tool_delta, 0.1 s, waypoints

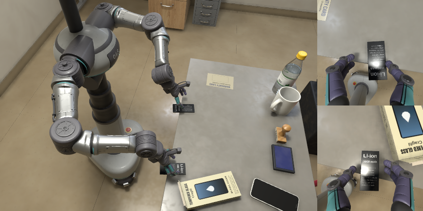R 55 755 322, 52 85 0, 9 -6 -99, 48, tips 0 -30 96, 8 28 97, -8 29 97. L 101 754 601, 50 87 1, -12 8 -99, 54, tips 0 33 96, 8 -32 97, -8 -32 97. Camera 1654, 0 80 60, 100 0 0

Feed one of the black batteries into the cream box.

R501500479502521532494t500504500i500495500m500496500 L503390474500500501502t500501500m500499500
